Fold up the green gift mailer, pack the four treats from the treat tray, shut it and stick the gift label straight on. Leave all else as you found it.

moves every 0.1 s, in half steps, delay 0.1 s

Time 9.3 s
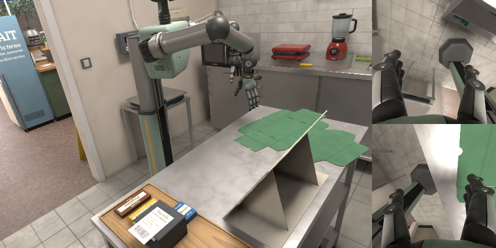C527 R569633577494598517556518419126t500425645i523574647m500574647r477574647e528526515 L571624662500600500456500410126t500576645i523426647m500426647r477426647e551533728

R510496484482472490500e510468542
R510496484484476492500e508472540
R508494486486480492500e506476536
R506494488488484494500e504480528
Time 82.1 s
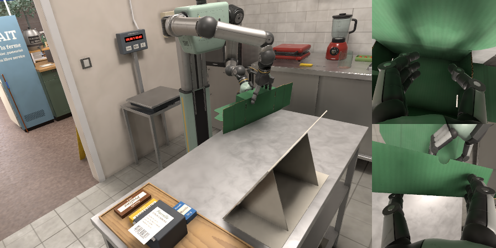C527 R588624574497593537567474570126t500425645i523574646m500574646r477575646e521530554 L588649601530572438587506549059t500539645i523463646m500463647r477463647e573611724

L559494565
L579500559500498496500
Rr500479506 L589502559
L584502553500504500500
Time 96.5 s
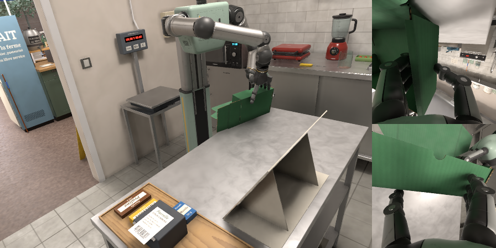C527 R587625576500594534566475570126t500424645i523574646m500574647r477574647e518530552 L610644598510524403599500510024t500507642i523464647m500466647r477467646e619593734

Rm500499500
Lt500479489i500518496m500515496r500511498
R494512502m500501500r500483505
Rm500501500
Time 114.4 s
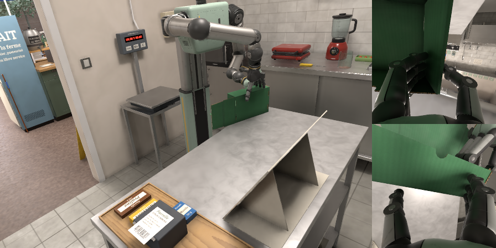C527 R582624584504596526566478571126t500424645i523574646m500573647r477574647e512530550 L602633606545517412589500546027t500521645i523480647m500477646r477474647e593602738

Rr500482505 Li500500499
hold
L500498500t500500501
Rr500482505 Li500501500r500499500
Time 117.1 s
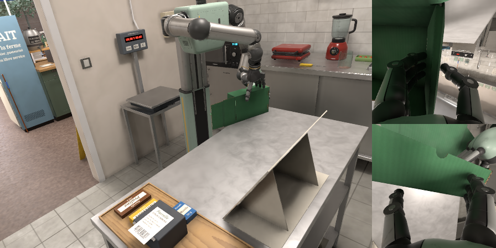C527 R582624584504596526566478572126t500424645i523574646m500574646r477574646e512530550 L605643602525524406596500526029t500523645i523477647m500476646r477475646e608598737

L504500504t500496500i500500501m500499500r500504500
L506500504t500496499i500502500m500503499r500502500
Rr500483506 L506498504t500485494i500509498m500510498r500508498
L506498504t500476488i500515495m500516495r500514495
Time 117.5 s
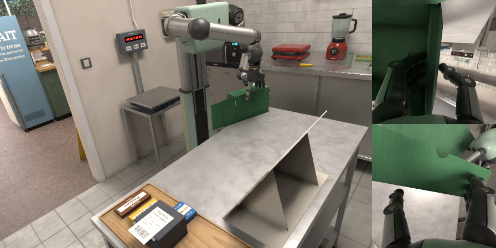C527 R582624584504596526566478572126t500424645i523574646m500574647r477575646e512530550 L606643603525524406596500526020t500516644i523479647m500478646r477478647e608597737

L504500504t500475486i500515494m500516494r500515494
L500500504t500478489i500514495m500514496r500513496
Li500512496r500508498
R496514504
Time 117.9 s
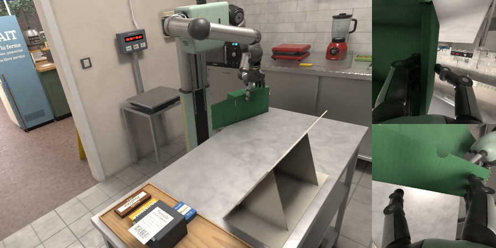C527 R582624584504596526566478572126t500424645i523574646m500574647r477574647e512530550 L607643603526524406596500527004t500508641i523486645m500487645r477487644e609597737

Lt500481490i500513496m500512496r500509497
Lr500510497
Rr500483505 L496500502t500480489i500514495
hold
Lm500512496r500511496
Rr500483505
Lt500481490i500513495r500510496
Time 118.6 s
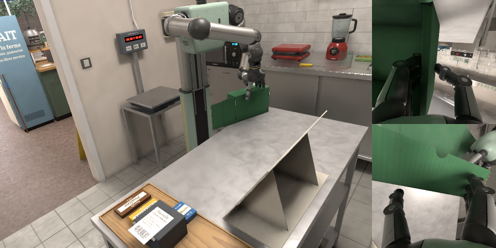C527 R582624584504597526566478572126t500424645i523574646m500573647r477574647e512530550 L607643603526524406596500526003t500508642i523487646m500487645r477488645e609597737

L496500502502490500500t500485493i500510496m500509497r500507497
L496500500502478500500t500488495i500508497m500507498r500506498
L496500498500472500500t500490496i500507498m500506498r500505498
Rm500500499r500484505 L496500498500474500500t500491496i500506498m500505498r500504498
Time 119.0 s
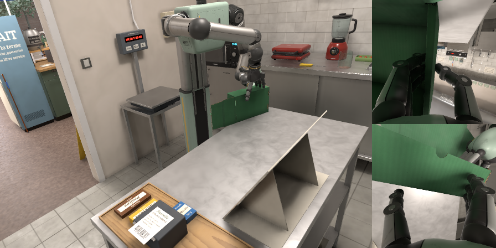C527 R582624584504597526566478572126t500424645i523574646m500573647r477573647e512530550 L606643603535524409593500536004t500509643i523487646m500487646r477488645e604599737

L498500498500482500500t500491496i500504498m500504498
Li500503499m500503499
Rm500501500 Lt500491496r500504499
Lt500492497
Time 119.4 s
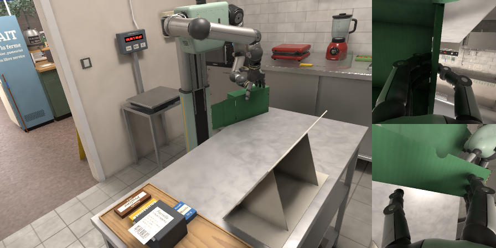C527 R582624584504597526566478572126t500424645i523574646m500574646r477574647e512530550 L606643603544524413589500545005t500510643i523487646m500487645r477487645e595604734

Li500503499
Lm500504499r500505498
Rr500484505 L502500498500498500500
L500500498500492500500
L500500500500484500500t500493497i500503500m500503500r500504499
L498500498500480500500i500502500
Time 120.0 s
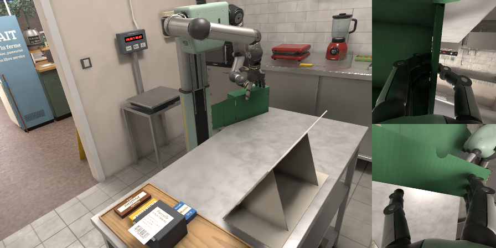C527 R582624584504597526566478572126t500424645i523574646m500574646r477574647e512530550 L606643603546524414588500547005t500510644i523487646m500487646r477487644e593605734

L498500498500480500500
L500500500500486500500r500505498
hold
hold
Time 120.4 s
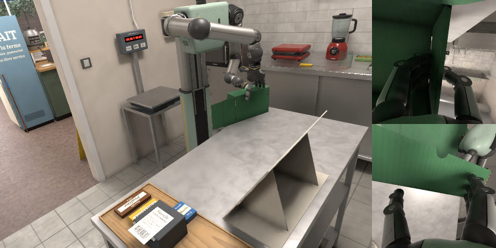C527 R582624584504597526566478572126t500424645i523574646m500575646r477574646e512530550 L606643603557524421581500558006t500511644i523488646m500487646r477487645e583608730

L502500498500490500500
L502500496500484500500t500485493i500505498m500507497r500509497
Lt500476486i500510496m500512495r500514494
L504500496500496500500t500475485i500511496m500513495r500515494
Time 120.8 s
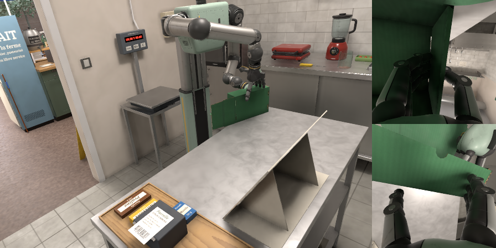C527 R582624584504597526566478572126t500424645i523574646m500575646r477574646e512530550 L606643603561524425578500563006t500511644i523488646m500487646r477487644e579609728

L504500498t500474485i500509497e504504492
R496516504
Lt500475485
hold
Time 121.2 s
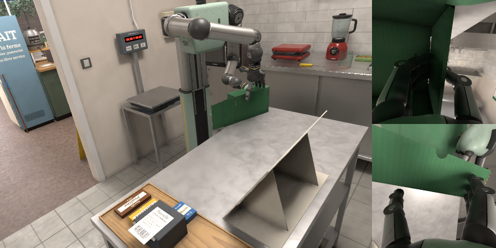C527 R582624584504597526566478572126t500424645i523574646m500575646r477574646e512530550 L606643603562524425577500564004t500510644i523489646m500488646r477487644e579610727

hold
L504500500500512502500t500480490i500506498m500509497r500512496
L506500502500526502500t500486493i500503499m500506498r500509497
Rr500483506 L506500502500532500500t500490495i500501500m500504499r500507498
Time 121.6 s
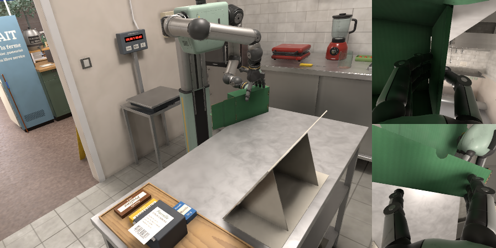C527 R582624584504597526566478571126t500424645i523574646m500575646r477575646e512530550 L606643603555524420582500557004t500510644i523488646m500488646r477487644e586608731

Rm500499501 L506500502498532500500t500493497i500501500m500503499r500506498
L504500504498532502500t500495498i500501500m500502499r500504499
Rr500482506 L504500504500534502500t500497499i500501500m500502499r500503499
L504500502500534500500t500498499r500503499
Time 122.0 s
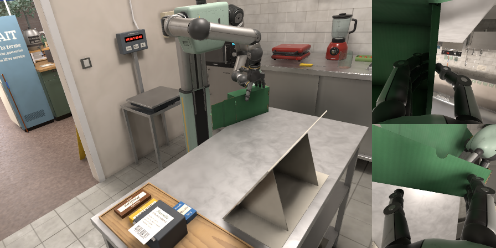C527 R582624584504597526566478572126t500424645i523574646m500575647r477575646e512530550 L607643603534524409594500535006t500510643i523486647m500486646r477487645e603600736

L502500504500534500500t500498500r500502500
Rm500498500 L502500504500532500500t500499500m500502499
L502500504500530500500r500501500
Rr500482505 L502500504500520500500m500501500
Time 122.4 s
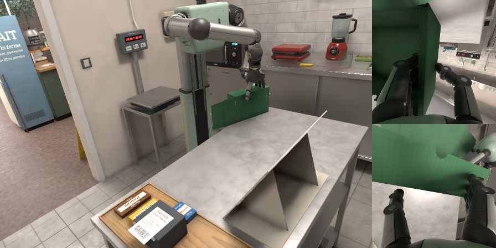C527 R582624584504596526566478572126t500424645i523574646m500574647r477574647e512530550 L607643604512524404599500513007t500510644i523485648m500486646r477487645e618591738

L500500502
Lt500499500
Lr500501500
Lr500499500
Rm500500501
L500500500500498500500t500497499i500504498m500502499r500501499
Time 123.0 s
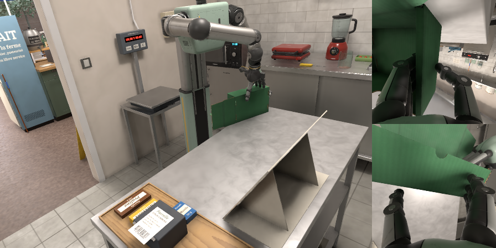C527 R582624584504596526566478572126t500424645i523574646m500573646r477574646e512530550 L607643604509524403600500509008t500511644i523484648m500486647r477487645e620590738

L498500500500488500500t500493497i500506497m500504498r500502499
L496500500500478500500t500491496i500507497m500506498r500503499
Rm500500499 L496498498500472500500r500504499
L496498498500470500500
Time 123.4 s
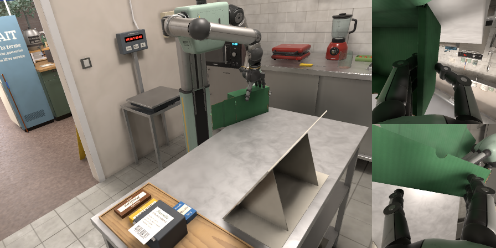C527 R582624584504596526566478572126t500424645i523574646m500574647r477574646e512530550 L607643604517524404598500518006t500510644i523485647m500486646r477487645e615593738

L496498498500470498500
Rr500483506 L496498496500470498500
L498498496500470500500
L498498496500468500500
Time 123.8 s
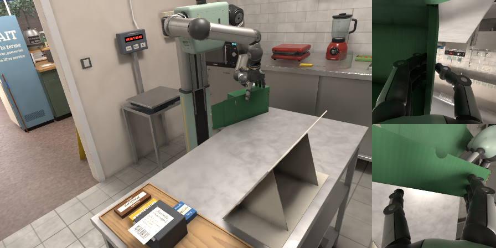C527 R582624584504597526566478572126t500424645i523574646m500574646r477574646e512530550 L606643604540524411591500541005t500510644i523487646m500487646r477487645e596603735

L498498496500468500500
L500498496500472500500i500503499r500504499
L502498496500482500500
R496516504
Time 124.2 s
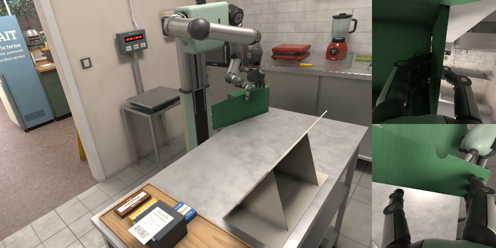C527 R582624584504597526566478571126t500424645i523574646m500574646r477575647e512530550 L606643604556524421582500558005t500510644i523488646m500488646r477487645e584608731

hold
Rr500481506 Lt500490496i500501500r500505499
hold
hold
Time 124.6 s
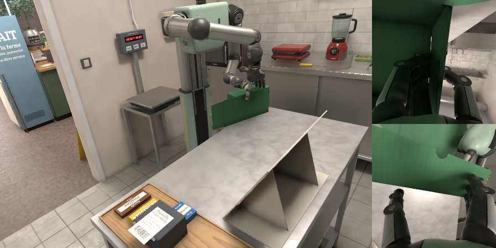C527 R582624584504597526566478571126t500424645i523574646m500574646r477575646e512530550 L606643603558524423580500560005t500511644i523488646m500488646r477487645e582609729

L504498500500514500500t500492496m500503499r500503499
L506500502500528500500t500494498i500500501m500502500r500503500
L506500504498534500500t500495498i500499501
L506500504498534500500t500496498m500501500r500502500
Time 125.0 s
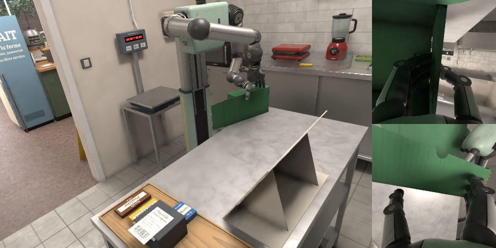C527 R582624584504597526566478572126t500424645i523574646m500574646r477575647e512530550 L606643604545524414588500547006t500510644i523487647m500487647r477487646e593604734

Rr500481505 L504500504500534500500
L504500504500534500500i500502499r500502499
Rr500481505 L504500504500536502500t500498499
L502500506500536502500r500501499
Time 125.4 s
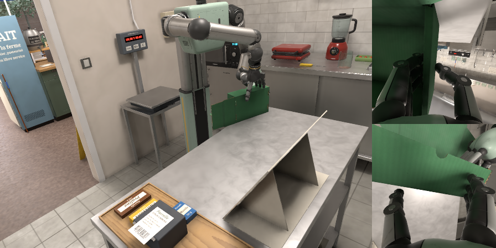C527 R582624584504596526566478572126t500424645i523574646m500574646r477574646e512530550 L607643604523524406597500524006t500510644i523485647m500486647r477487646e611595738

L502500506500534500500
Rm500500501r500481506 L502500506500532500500
L500500506500522500500
Rr500480506 Lm500502499
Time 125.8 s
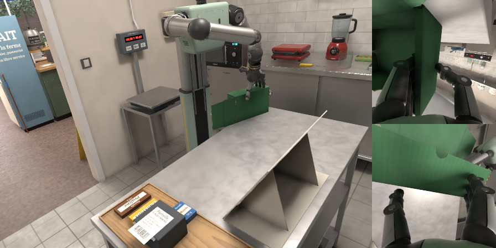C527 R582624584504596526566478572126t500424645i523574646m500575647r477575646e512530550 L607643604503524403600500503007t500511644i523484648m500486647r477487645e622588738

hold
hold
Rm500499500 L496500504502488500500t500491496i500508497m500506498r500503499
L496500502502476500500t500482491i500513495m500511496r500508497e464526500
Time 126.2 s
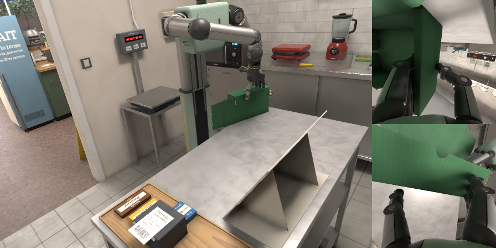C527 R582624584504596526566478572126t500424645i523574646m500575647r477574646e512530550 L607643604503524403600500503008t500511644i523484648m500486647r477487645e623588738

Rr500480507 L494500500500470500500t500475485i500518493m500516494r500513495
Rm500499500 L496500500500470500500
L496498500500470500500t500476485r500513495
L496498498500470498500m500514494
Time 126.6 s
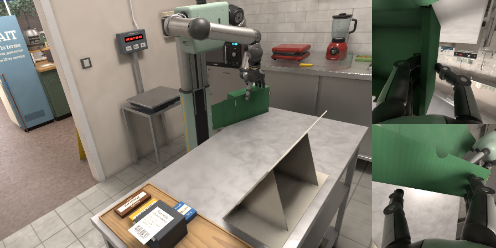C527 R582624584504596526566478572126t500424645i523574646m500574647r477574647e512530550 L606643604526524406596501527003t500509644i523487647m500488646r477488645e609596738

Rr500480506 L498498496500470498500
L498498496500470500500t500475485
L500498496500470500500
L500498494500468500500i500512495
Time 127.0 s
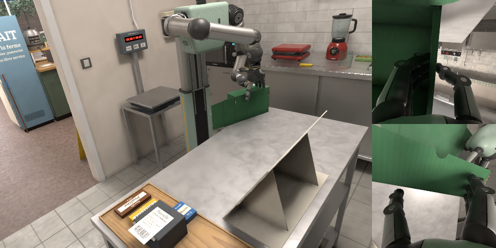C527 R582624584504597526566478571126t500424645i523574646m500574647r477574647e512530550 L606643604545524414588500547003t500510644i523489646m500489646r477489645e594604734

L500498494500468500500
Rm500501500 L502498494500470500500
L504498494500482500500i500510497
hold
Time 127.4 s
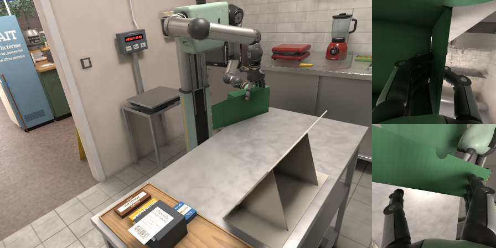C527 R582624584504597526567478571126t500424645i523574646m500575646r477574647e512530550 L605643604560524424578500562004t500511645i523490645m500490645r477489644e580609728

Rm500499500r500480505 Lt500472483i500508498m500511496
hold
hold
hold
Lt500475485i500507498m500510497r500511497
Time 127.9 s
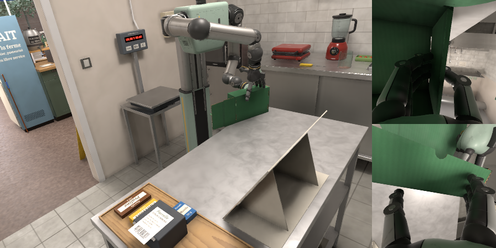C527 R582624584504597526567478571126t500424645i523574646m500574646r477574646e512530550 L605643604560524424578499562004t500511645i523490645m500489645r477489644e580609728

Rr500481506 L504498496t500480489i500503499m500506498r500508498
Lt500485493i500500501m500503500r500504500
Lt500488494i500499501m500502500r500503500
Lt500490495i500498501m500501500r500502500
Rm500499501 Lt500492496m500501500r500502500
Lt500493497m500501500r500502500
Lt500495497m500501500r500502500
Lt500496498m500501500r500501500
L500500498t500499500m500501500r500501500
L498500498t500500501m500500499r500500499
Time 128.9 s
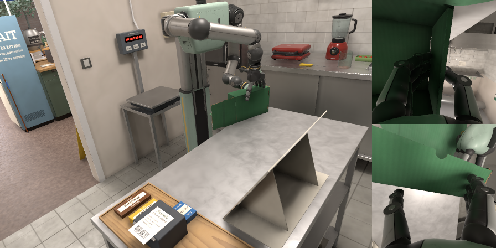C527 R582624584504597526567478571126t500424645i523574646m500574647r477574646e512530550 L606643603561524425578500563007t500511645i523487647m500487646r477486646e580609728

L496498500t500501500i500499500m500499500r500499500
L496498500i500498500
Lt500500499m500498500r500499500
L498500498t500501499i500497500m500497500r500497500
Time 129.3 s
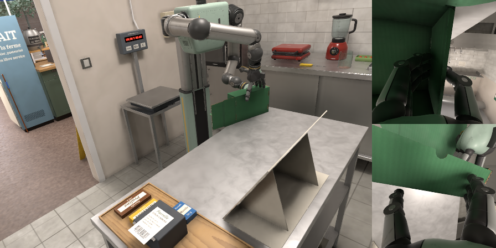C527 R582624584504596526566478571126t500424645i523574646m500574647r477574646e512530550 L605643603561524425578500563010t500514646i523486647m500486646r477485646e579609728

Lt500501499i500498500m500497500
Rm500498500 Lr500497500
Lt500500499
L500498500500498500500
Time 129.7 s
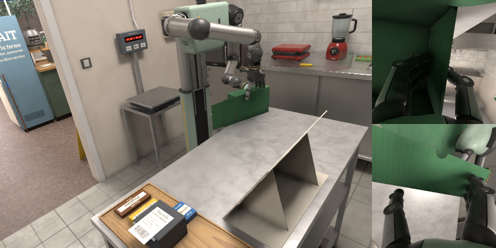C527 R582624584504597526566478572126t500424645i523574646m500574647r477574646e512530550 L605643603561524424578500563015t500516645i523484647m500483646r477482646e579610728

Rr500480507 Lt500499499
Lm500501500r500501500
L500500502500502500500t500500499i500502500m500499500r500498501
Rm500500501 L502500504498516500500t500501500i500505500
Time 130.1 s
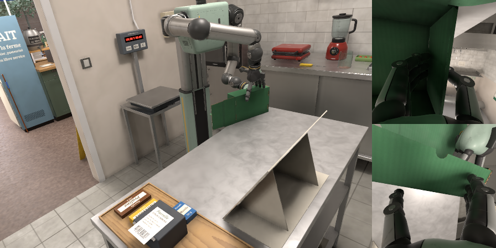C527 R582624584504596526566478572126t500424645i523574646m500573646r477575647e512530550 L605643603561524425577500563016t500517645i523484647m500483646r477481646e579610728

Rm500501500 L504500506498530500500
Rr500479506 L506500510500536500500t500498500i500501500m500501500r500501500
L508500510500538500500t500497499i500501498r500502499
L508500508500538500500i500502498m500502499
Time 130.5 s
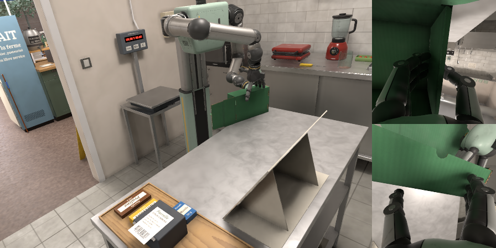C527 R582624584504596526566478572126t500424645i523574646m500574647r477574647e512530550 L605643604544524413589500545017t500517645i523484648m500482646r477480647e597603735

L506500506500538500500m500502500r500502500
Rr500480505 L506500506500532500500r500501500
Lt500499500
hold
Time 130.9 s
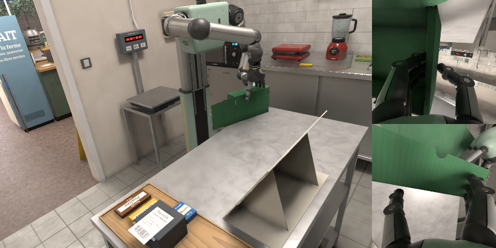C527 R582624584504596526566478572126t500424645i523574646m500574647r477574647e512530550 L606643604522524405597500523014t500515644i523484647m500483647r477482646e611595738

L498498500
Lt500499500
L498500502500496500500
L498502504
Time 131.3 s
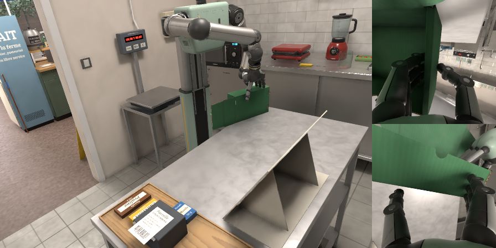C527 R582624584504596526566478572126t500424645i523574646m500574646r477574646e512530550 L606643604522524405597500523014t500515644i523484647m500483647r477482646e610595738

L500502506502512500500r500501500
L502502506502526500500i500504499
L504500504500520500500
L502500504
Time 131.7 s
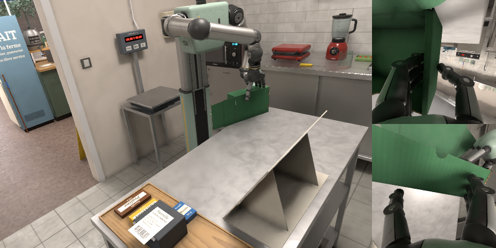C527 R582624584504597526566478572126t500424645i523574646m500574646r477574646e512530550 L605643605515524404599500516014t500515644i523484647m500483647r477482646e616592739

Rr500480506
Lm500501500
Lt500499500
hold
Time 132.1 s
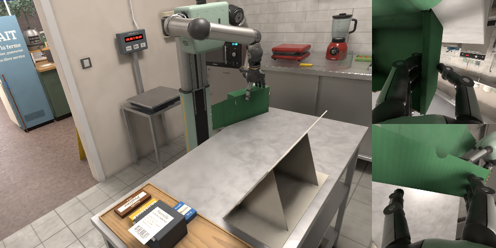C527 R582624584504596526566478572126t500424645i523574646m500574646r477574646e512530550 L605643605512524404599500512013t500514644i523484647m500484647r477483646e617591739

L500500500500496500500
L498498498500484500500m500501499
L496498496500472498500
L496498496500466498500t500499500i500504499r500501500
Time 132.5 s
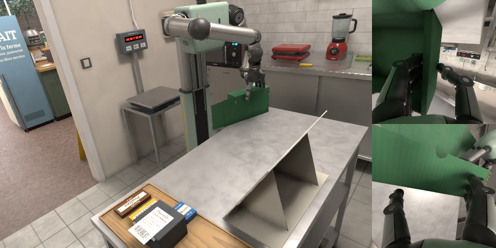C527 R582624584504596526566478572126t500424645i523574646m500574646r477574646e512530550 L605643605522524405597500523012t500514644i523484647m500484646r477483646e611595738

Rr500480507 L498498496500464500500m500501500
L498498494500464500500
L498500494500464500500
L498500494500464500500
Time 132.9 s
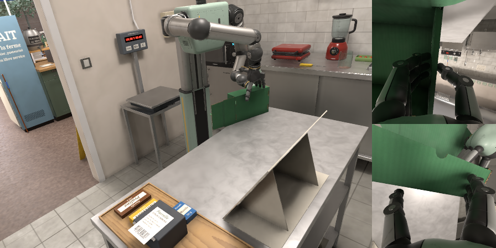C527 R582624584504597526566478572126t500424645i523574646m500574646r477574647e512530550 L605643604546524415588500548011t500514644i523486646m500485646r477483646e592604734

L498500494500468500500t500499500m500501500
Rr500479506 L498500496500482500500
Lm500501500
Lt500498499i500501500
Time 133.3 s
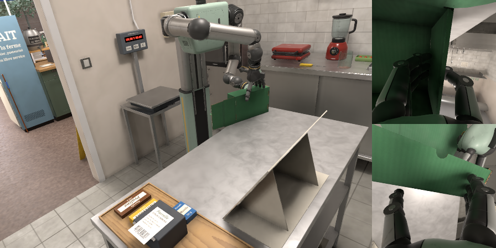C527 R582624584504596526566478572126t500424645i523574646m500574646r477574647e512530550 L605643604558524422580500560011t500514645i523487646m500485646r477483646e581609730

hold
Rr500480505 Lr500501500
Rr500480505
Lt500497499i500502500m500502500
L500498500500498500500t500495498i500503499m500503499r500502499
L502498500500496500500
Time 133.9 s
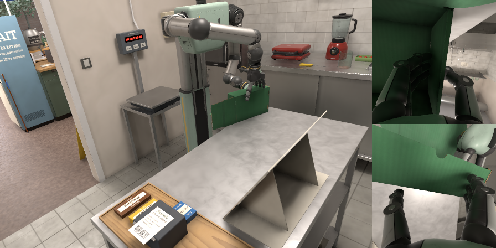C527 R582624584504596526566478572126t500424645i523574646m500574646r477574646e512530550 L605643604558524422580500560010t500513644i523487646m500486646r477484646e581609729

L502500500500496498500t500495498
L500500498500496498500
L500498498500496500500
L500498498500496500500i500502500r500501500
